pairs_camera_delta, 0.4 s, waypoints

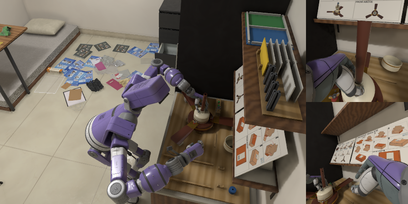R 233 224 1316, 22 -16 96, 89 -38 -27, 11, tips 15 28 124, 15 65 125, 7 44 74, -10 40 66. L 349 55 1704, 17 97 18, -96 21 -19, 26, tips 15 -18 124, 15 -76 125, 6 -44 74, -10 -41 66. Base. Camera 2181, -1 -71 -71

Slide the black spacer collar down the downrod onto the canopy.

R: grip=+1 thumb thumb_x=+0 thumb_y=+0 thumb_z=+0 index index_x=+0 index_y=+0 index_z=+0 middle middle_x=+0 middle_y=+0 middle_z=+0 ring ring_x=+0 ring_y=+0 ring_z=-1 | L: position x=-40 y=-143 z=-6 grip=+1 thumb thumb_x=+0 thumb_y=+0 thumb_z=+0 index index_x=+0 index_y=+0 index_z=+0 middle middle_x=+0 middle_y=+0 middle_z=+0 ring ring_x=+0 ring_y=+0 ring_z=-1 | base forward=+0 left=+0 turn_left=+0.0
